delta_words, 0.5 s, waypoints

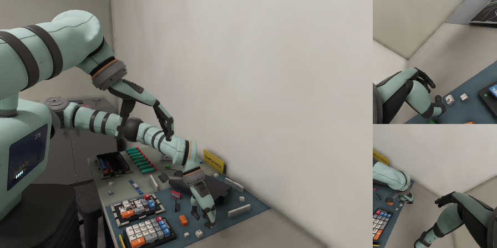R -83 158 424, 0 100 0, 100 0 9, 81, tips 13 -10 103, 18 89 104, 3 90 105. L 54 451 513, 0 100 1, -65 -1 76, 12, tips 14 -22 90, 14 -57 92, 5 -37 63. Base. Camera 1297, 1 30 95, 100 -2 0

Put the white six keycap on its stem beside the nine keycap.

R right 0 tipaway 0 L left 4 down 42 away 4 cw 7 open 1t500500500i500500500m499500500 B500500500
